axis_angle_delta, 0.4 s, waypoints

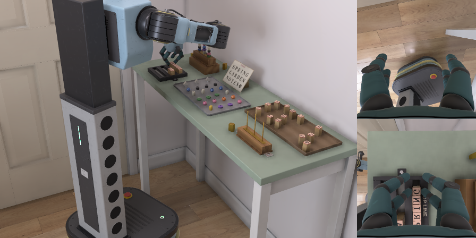R 464 126 869, 18 44 -88, 93 -36 1, 23, tips 19 -20 131, 19 20 131, -19 17 130, -19 -17 130. L 145 378 464, 0 0 -100, 87 -49 0, 112, tips 19 66 131, 19 -66 131, -19 -66 131, -19 66 131. Base. Camera -977 -1303 1626, 64 61 -47, 69 -73 -1

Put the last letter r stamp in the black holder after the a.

right position: 0.0 -0.1 1.1; gripper: 2.4; thumb: 0.0 0.0 0.0; index: 0.0 0.1 0.0; middle: 0.0 0.3 0.0; ring: 0.0 -0.3 0.1
left position: 0.0 0.0 0.0
base: 0.0 0.0 0.0
